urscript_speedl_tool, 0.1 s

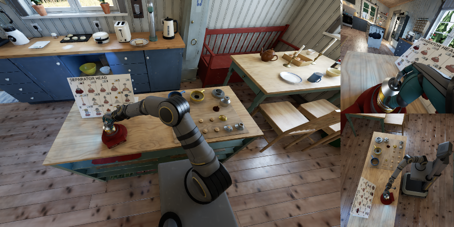R -387 601 375, -38 89 -24, -76 -15 63, 35, tips 13 6 104, 13 71 105, 5 37 59. Base. Head -8 52. Camera 724, 0 79 62, 100 0 0

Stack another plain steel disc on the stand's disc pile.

speedl(in_tool([-0.016, -0.011, 0.037, 0.28, 0.02, 0.14]), a=5)
rq_move(192)
set_thumb([0.000, 0.000, 0.000])
set_index([0.000, 0.000, 0.000])
set_middle([0.000, 0.000, 0.000])
set_base([0.000, 0.000, 0.00])
set_head([0.00, 0.00])
